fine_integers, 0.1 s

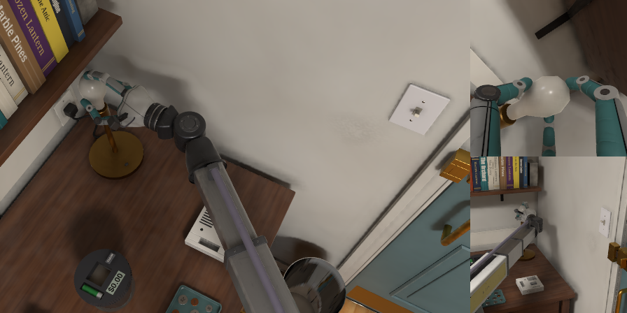R 538 816 318, 1 100 1, 87 -2 50, 58, tips 0 -36 146, 32 19 146, -33 20 146. Camera 84 285 1161, 46 18 -87, 44 -90 4
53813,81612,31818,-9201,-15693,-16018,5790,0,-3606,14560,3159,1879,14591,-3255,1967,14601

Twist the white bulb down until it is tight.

53727,81615,31634,-11513,-15109,-17582,4311,0,-639,13297,-562,-320,12437,522,-272,12505
